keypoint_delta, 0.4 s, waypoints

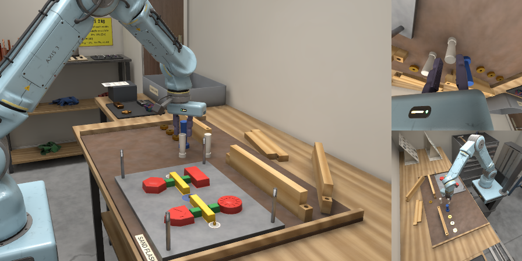R -47 357 1058, 0 100 0, -93 0 36, 28. Base. Camera 445, 0 32 95, 100 -1 0

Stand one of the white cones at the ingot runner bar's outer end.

R502521500500500499500501499
